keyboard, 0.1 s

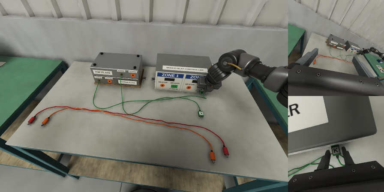R 350 565 557, 4 93 37, 99 0 -12, 37. L -543 216 170, 43 29 86, 89 -29 -35, 110. Base. Head 3 48. Camera 618, 0 74 67, 100 0 0

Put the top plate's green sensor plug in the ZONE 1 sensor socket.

R> r5 s5
